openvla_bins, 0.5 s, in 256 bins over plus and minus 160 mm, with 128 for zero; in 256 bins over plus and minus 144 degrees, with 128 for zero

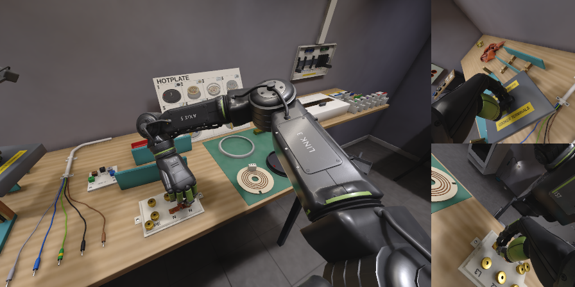R -85 154 507, -1 81 58, 63 46 -63, 5, tips 15 37 125, 24 57 126, 6 57 126, -10 40 66, -22 39 60. L -542 37 416, 0 81 58, 99 -9 13, 9, tips 15 -35 124, 24 -59 125, 6 -58 125, -10 -43 56, -22 -41 51. Base. Head -32 36. Camera 1323, 0 -81 -59

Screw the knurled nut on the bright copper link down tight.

128 129 126 128 82 95 15 128 128 128 128 128 128 128 128 128 128 128 128 128 128 128 128 128 128 128 128 128 0 128 128 128 128 128 128 128 128 128 128 128 128 128 128 128 128 128 128 128 128
